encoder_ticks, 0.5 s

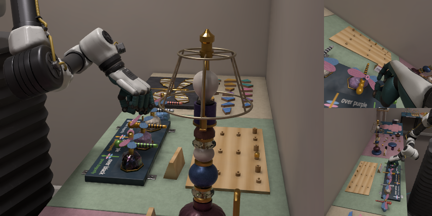R joints -40 27 133 -16 -98 102, 173 -402 116, 0 0 -100, 6 -100 0, 2, tips 17 33 106, 19 56 106, 6 44 64, -10 42 58, -22 41 52. Torso joints 418. Base. Camera -899 -967 526, 87 40 -30, 41 -91 0
1598,2358,3558,1869,930,3209,2,17,33,106,19,56,106,6,44,64,-10,42,58,-22,41,52,418,0,0,2048

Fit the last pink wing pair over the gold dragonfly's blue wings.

1619,2341,3529,1868,926,3146,0,18,38,106,20,52,108,6,43,74,-10,40,66,-21,39,59,418,0,0,2048
